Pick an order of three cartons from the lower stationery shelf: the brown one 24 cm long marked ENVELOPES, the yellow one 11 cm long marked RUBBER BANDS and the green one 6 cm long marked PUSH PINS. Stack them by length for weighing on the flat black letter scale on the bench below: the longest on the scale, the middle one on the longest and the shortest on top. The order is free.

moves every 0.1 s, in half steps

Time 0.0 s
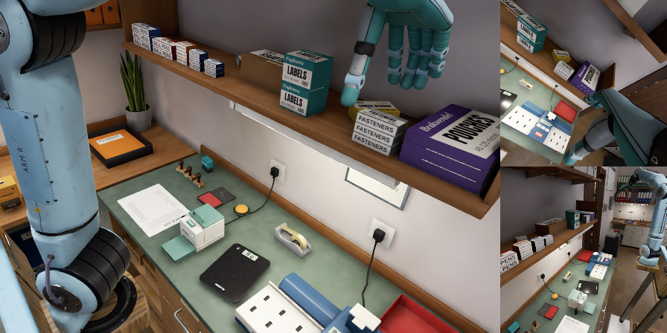C533 R541534356500600500573500568096t515488623i521606624m504606625r487607622l472604602e438517355

R498498500
Rt500499499i500502499
Rt500492497i500509496m500505498r500503499
Rt499485492i500517490m500514492r500509495l499505497
Rt500480487i500522484m500516488r500516490l499511492
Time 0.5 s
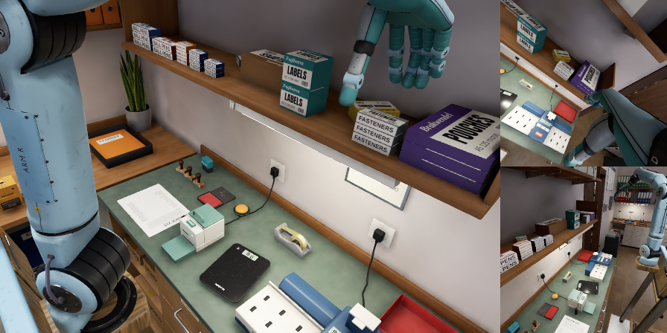C533 R541534356500600500573500568096t515481620i521611622m504612623r487610620l472605602e438517355

Rt501483487i500517487m500515488r500517488l498518484
Rt499490491i500510490m500509492l499514487
Rt500495495i500505495m500508494r500507494
Rt500498497r500506495l499504495
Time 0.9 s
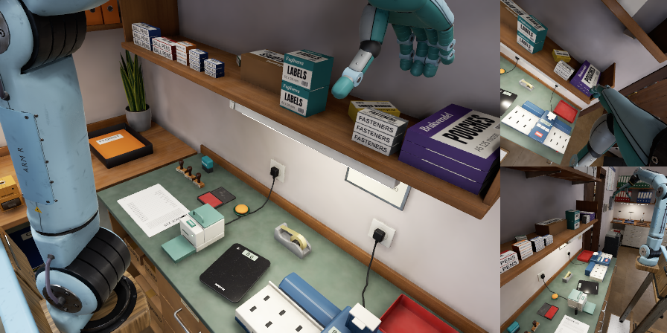C533 R541534356500600500573500568096t514464608i521629608m504627610r487627608l470622587e438517355

Rt501501500i500498501m500501500r500502498l500501499
R498498510t500504504i500494504m500496504r500497503l501498503
R496496524500498500500t500505505i500494505r500495504
R495496544500494500500i500498502m500498501
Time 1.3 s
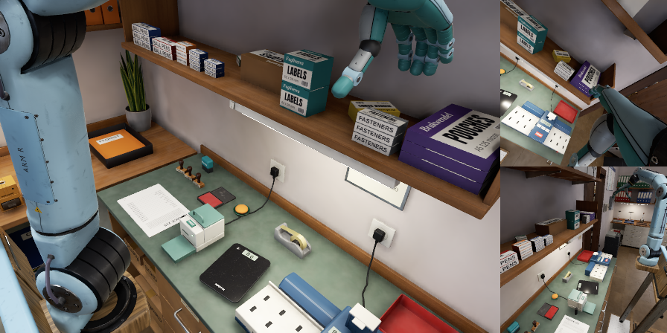C533 R541533358500600500573500568096t515467610i521625611m504626612r487626609l471621588e438517355

R494494565500492502500t500505502i500498501m500498500
R495492587500490502500t500499500i500499501m500499501
R494490608501488502500t500500499m500500501
R490490623501486502500t500505503i500496502m500498501
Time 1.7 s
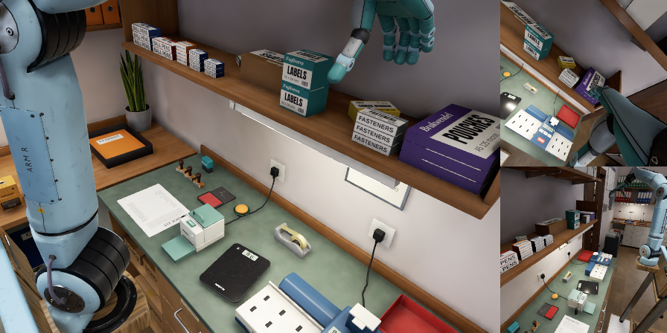C533 R541533371499600500569501572096t515469612i521624612m504625613r487625610l471621589e438517356

R487492635501486502500t500499500i500500499m500499500
R486494641502486500500t500501500i500499500
R485496645502486500500t500503502i500498502m500499501
R483498644504486501500t500508504i500495503m500497501
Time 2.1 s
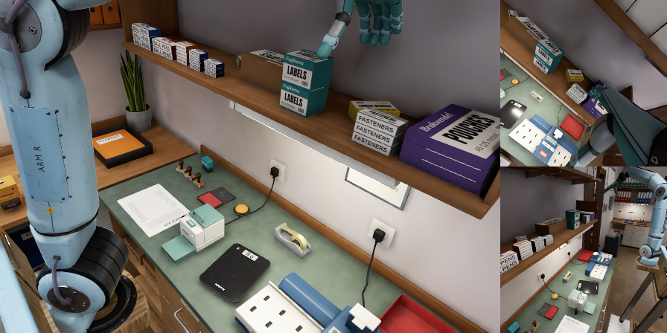C533 R539532394498600500563501577096t515471612i521622613m504624613r487625610l471621589e439517358

R481500646504486501500t500507504m500498501
R477504643504486499500t500495498i500504498m500502500
R475506644504488499500
R471510641504488499500t500493496
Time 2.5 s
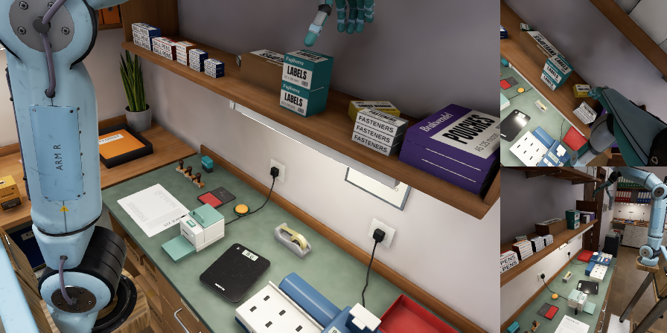C533 R536532418497600502557500582096t515472614i521622613m504624614r487625610l471621589e443518360

R469514641504490499500
R468516640504492499500
R464522639504492499500
R460528636
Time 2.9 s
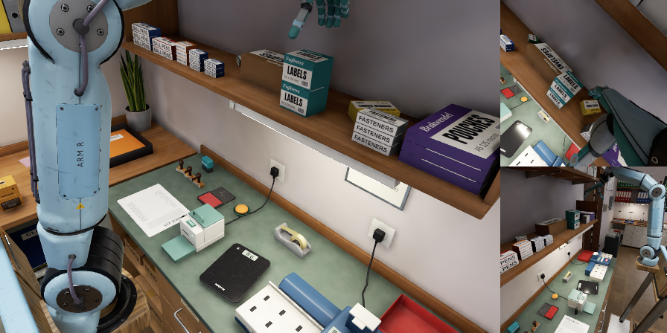C533 R531535442497600503552498585096t515469612i521624613m504624614r487625610l471621589e448519364

R457534634502496499500
R453538631502498499500
R450544628
R449552623504502499500
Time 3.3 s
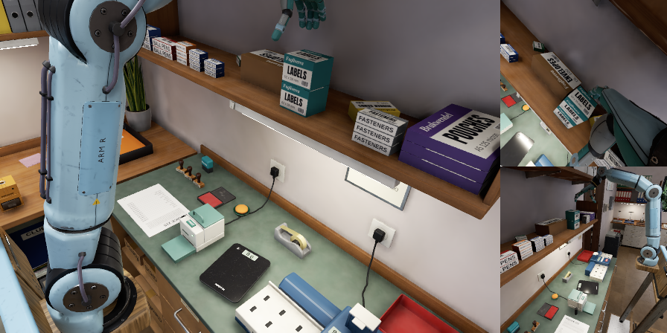C533 R524542464498600504551498586096t515469612i521624613m504624614r487625610l471621589e452520370

R448560621504504499500
R447568617504506499500
R449572615502508499500
R456578613502510499500
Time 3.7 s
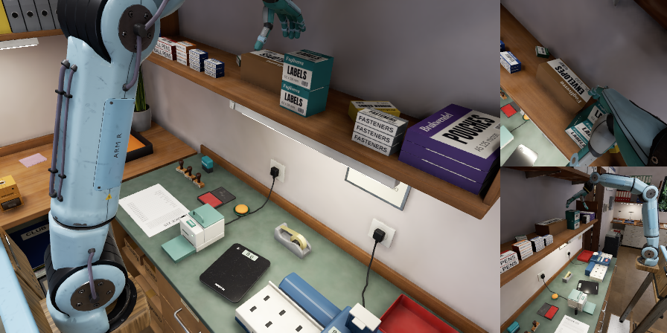C533 R516553484498600506554496584096t515469612i521624613m504624614r487625610l471621589e455522377

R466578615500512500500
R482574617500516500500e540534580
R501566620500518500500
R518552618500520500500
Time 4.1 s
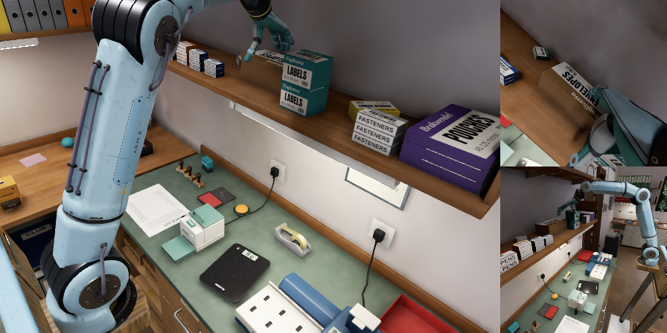C533 R512565504498600506560496580096t515469612i521624613m504624614r487625610l471621589e461527390

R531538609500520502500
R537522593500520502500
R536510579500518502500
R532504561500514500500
